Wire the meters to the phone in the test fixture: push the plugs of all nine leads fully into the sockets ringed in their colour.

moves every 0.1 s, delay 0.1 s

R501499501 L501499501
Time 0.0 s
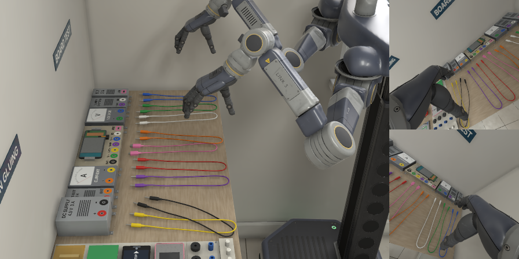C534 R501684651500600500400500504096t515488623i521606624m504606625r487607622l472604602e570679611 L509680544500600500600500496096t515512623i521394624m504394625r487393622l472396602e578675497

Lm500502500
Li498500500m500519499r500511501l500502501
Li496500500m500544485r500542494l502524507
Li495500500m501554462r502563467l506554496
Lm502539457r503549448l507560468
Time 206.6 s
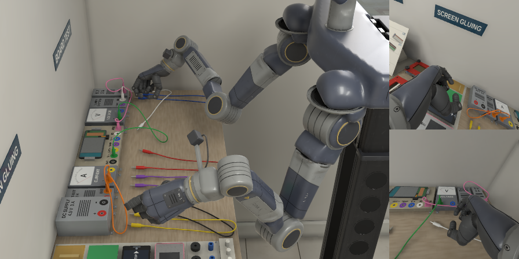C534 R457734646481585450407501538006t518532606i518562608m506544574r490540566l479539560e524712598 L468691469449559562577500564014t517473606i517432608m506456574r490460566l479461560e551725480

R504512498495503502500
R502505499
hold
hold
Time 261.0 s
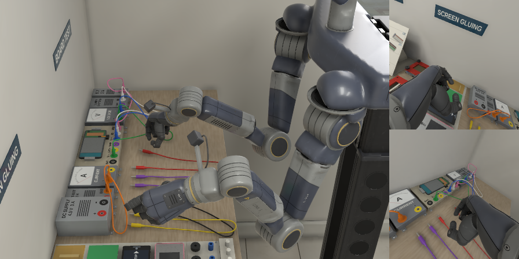C534 R467726570467594488465500594006t517531606i518562608m506543574r490540566l479539560e558721564 L468691468449559562577500564014t517473606i517432608m506456574r490460566l479461560e551725480

R514522486496517514500
R511520488497514511500
R507515492498510507500
R505509496499506504500
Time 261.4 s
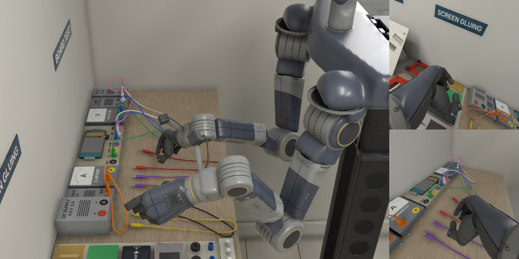C534 R471736563445583494492502600006t517531606i518562608m506543574r490540566l479539560e567725570 L468691468449559562577500564014t517473606i517432608m506456574r490460566l479461560e550725480

R503504499
hold
R501499501500500500500
hold
R500501500
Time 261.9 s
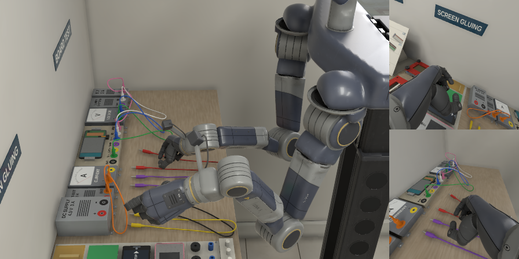C534 R472737563443582496496502600006t517531606i518562608m506543574r490540566l479539560e567725570 L468691468449559562577500564014t517473606i517432608m506456574r490460566l479461560e550725480

R493508499500501496500
R486515499500501491500e487490479
R482522499500501489500
R482526498500502489500
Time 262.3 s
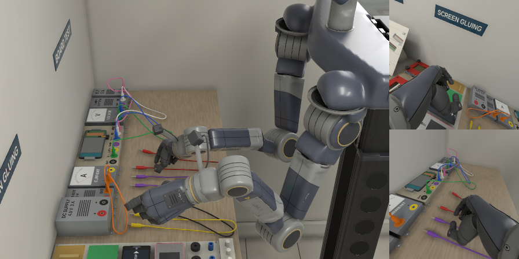C534 R468742562450586497497502600006t517531606i518562608m506543574r490540566l479539560e565723566 L468691468449559562577500564014t517473606i517432608m506456574r490460566l479461560e550725480

R488524499500501493500
R493518500
R492509501500500500500
R488503501
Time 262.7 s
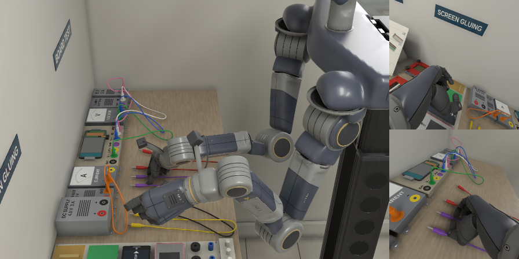C534 R463752561458591498498502600006t517531606i518562608m506543574r490540566l479539560e558720562 L468691468449559562577500564014t517473606i517432608m506456574r490460566l479461560e550725480

R489501501
R492501500
hold
R500500501
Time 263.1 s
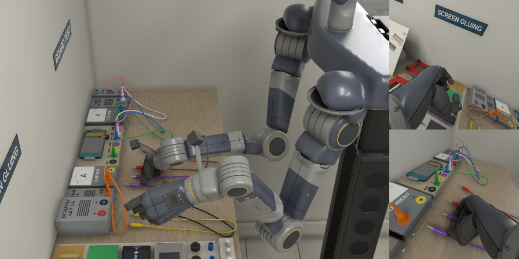C534 R458752561458591498499502600006t517531606i518562607m506543574r490540566l479539560e554718560 L468691468449559562577500564014t517473606i517432608m506456574r490460566l479461560e550725480

Ri500501501
Rt501500501
Rt500504501i500497501
Rt500505500i500496500
Ri501495500
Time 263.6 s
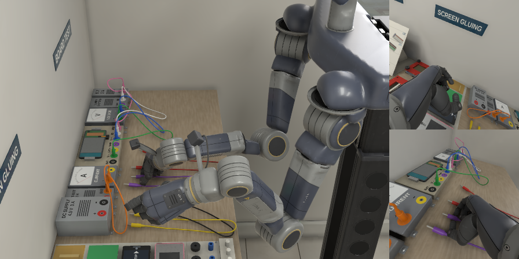C534 R458752561457590498499502600005t518532607i518561608m506543574r490540566l479539560e555718560 L468691468449559562577500564014t517473606i517432608m506456574r490460566l479461560e550725480

Ri501495500
Rt500500499i500497499
Rt501507496i501493496m500500497r500500498l500500498
Rt501513493i502488493r500500497l501500497
